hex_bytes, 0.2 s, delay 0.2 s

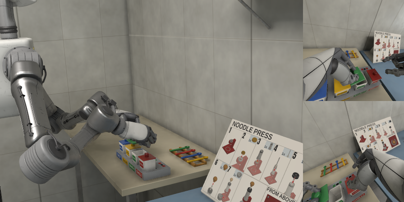R -50 457 1405, 17 68 72, 96 5 -27, 28, tips 14 20 134, 17 81 135, 7 47 80, -11 43 72. L -97 477 1536, 25 70 -67, -93 -2 -37, 4, tips 16 -35 134, 17 -63 135, 7 -49 68, -11 -47 60. Base. Camera 612, -1 21 98, 100 6 0

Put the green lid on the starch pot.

800800800800800800B9B8008008008008008008008008008008008007C57F08847F880580BFFF800800800800800800800800800800800800800800800
